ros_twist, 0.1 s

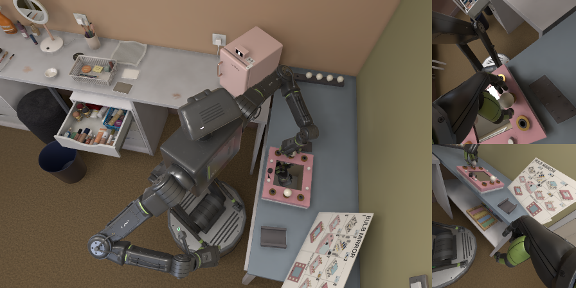R 236 -243 119, -18 20 -96, 65 76 3, 26, tips 15 18 124, 15 75 126, 6 43 74, -10 40 66, -21 39 59. L 258 387 85, 31 17 -93, 83 43 36, 44, tips 15 -17 124, 24 -76 125, 7 -76 125, -10 -41 61, -22 -40 54. Base. Camera 406 -414 1441, -31 38 -87, 78 62 0

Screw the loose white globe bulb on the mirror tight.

right_twist: {linear: {x: 0.000, y: 0.000, z: 0.000}, angular: {x: 0.00, y: 0.00, z: 0.00}}
right_gripper: {position: 0.026}
right_thumb: {thumb_x: 0.000, thumb_y: 0.000, thumb_z: 0.000}
right_index: {index_x: 0.000, index_y: 0.000, index_z: 0.000}
right_middle: {middle_x: 0.000, middle_y: 0.000, middle_z: 0.000}
right_ring: {ring_x: 0.000, ring_y: 0.000, ring_z: 0.000}
right_little: {little_x: 0.000, little_y: 0.000, little_z: 0.000}
left_twist: {linear: {x: 0.000, y: -0.011, z: -0.001}, angular: {x: 0.02, y: 0.01, z: 2.04}}
left_gripper: {position: 0.043}
left_thumb: {thumb_x: 0.000, thumb_y: 0.000, thumb_z: 0.000}
left_index: {index_x: 0.000, index_y: 0.000, index_z: 0.000}
left_middle: {middle_x: 0.000, middle_y: 0.000, middle_z: 0.000}
left_ring: {ring_x: 0.001, ring_y: 0.005, ring_z: 0.020}
left_little: {little_x: 0.000, little_y: 0.000, little_z: 0.000}
cmd_vel: {linear: {x: 0.000, y: 0.000}, angular: {z: 0.00}}
